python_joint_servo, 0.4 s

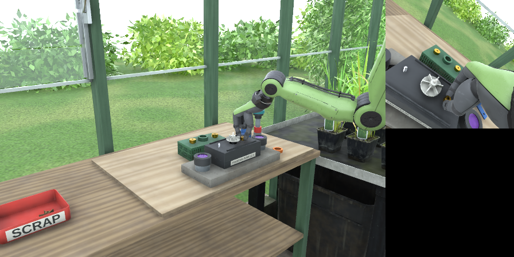R joints 5 17 104 -76 28, 509 -286 112, 0 0 -100, 91 -42 0, 1, tips 15 35 124, 16 58 125, 7 43 71, -10 40 63. Torso joints 840. Base. Camera 224 755 486, 40 -87 -31, -91 -41 -2
arm.servo_j([0.096, 0.291, 1.816, -1.329, 0.495])
arm.gripper.move(0.001)
arm.move_thumb(0.015, 0.035, 0.124)
arm.move_index(0.016, 0.058, 0.125)
arm.move_middle(0.007, 0.043, 0.071)
arm.move_ring(-0.010, 0.040, 0.063)
torso.move(0.840)
base.move(0.000, 0.000, 0.000)

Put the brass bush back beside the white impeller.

arm.servo_j([0.110, 0.291, 1.852, -1.380, 0.498])
arm.move_thumb(0.016, 0.049, 0.119)
arm.move_index(0.018, 0.043, 0.119)
arm.move_middle(0.007, 0.044, 0.067)
arm.move_ring(-0.010, 0.040, 0.059)
